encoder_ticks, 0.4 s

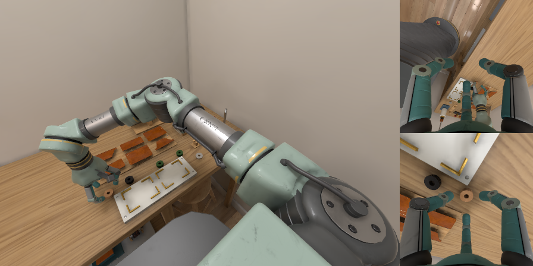R joints 95 2 -108 78 -107 88 138, 513 47 49, 0 0 -100, 0 100 0, 56, tips 0 -36 147, 31 18 147, -31 18 147. L joints 113 63 -68 134 -108 144 84, 278 286 301, 0 0 -100, 50 87 0, 55, tips 0 36 146, 31 -18 146, -31 -17 146. Torso joints 364. Base. Head -39 42. Camera 91 -50 556, 58 -47 -67, -63 -78 0
3129,2076,820,2940,829,3048,3620,56,0,-36,147,31,18,147,-31,18,147,3333,2765,1277,3577,822,3689,3004,55,0,36,146,31,-18,146,-31,-17,146,364,0,0,2048,1607,2523

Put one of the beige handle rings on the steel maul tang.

3129,2080,820,2944,828,3047,3621,56,0,-36,147,32,18,147,-32,18,147,3330,2758,1283,3579,827,3686,3017,55,0,36,146,31,-18,146,-31,-17,146,364,0,0,2048,1608,2523
